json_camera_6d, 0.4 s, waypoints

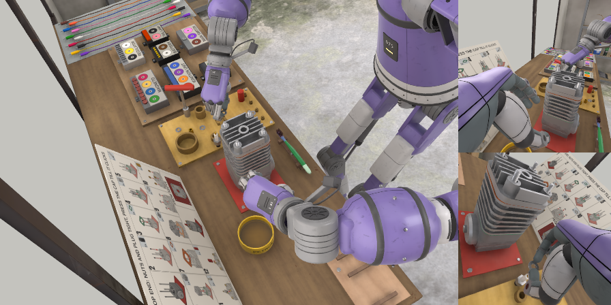R -19 -108 1038, 9 61 79, -32 77 -55, 5, tips 18 32 107, 19 60 108, 6 43 65, -10 42 58. L 89 69 780, 24 -3 97, 92 34 -21, 49, tips 15 -15 124, 24 -78 126, 6 -79 125, -10 -41 66. Base. Camera 891, -11 -59 -80
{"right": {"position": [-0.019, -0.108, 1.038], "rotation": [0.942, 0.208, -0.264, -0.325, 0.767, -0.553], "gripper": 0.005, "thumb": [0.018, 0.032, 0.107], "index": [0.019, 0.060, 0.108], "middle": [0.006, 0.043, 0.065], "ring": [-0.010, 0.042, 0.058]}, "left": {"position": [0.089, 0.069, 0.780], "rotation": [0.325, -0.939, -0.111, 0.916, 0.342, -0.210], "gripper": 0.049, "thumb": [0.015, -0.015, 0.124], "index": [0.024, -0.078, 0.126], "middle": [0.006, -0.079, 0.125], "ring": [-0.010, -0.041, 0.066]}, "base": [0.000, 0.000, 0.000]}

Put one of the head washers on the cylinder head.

{"right": {"position": [-0.025, -0.073, 0.880], "rotation": [0.942, 0.207, -0.266, -0.325, 0.768, -0.552], "gripper": 0.000, "thumb": [0.018, 0.035, 0.105], "index": [0.019, 0.057, 0.106], "middle": [0.006, 0.043, 0.065], "ring": [-0.010, 0.041, 0.058]}, "left": {"position": [0.089, 0.069, 0.781], "rotation": [0.325, -0.939, -0.111, 0.916, 0.342, -0.210], "gripper": 0.049, "thumb": [0.015, -0.014, 0.124], "index": [0.024, -0.078, 0.126], "middle": [0.006, -0.079, 0.126], "ring": [-0.010, -0.041, 0.065]}, "base": [0.000, 0.000, 0.000]}
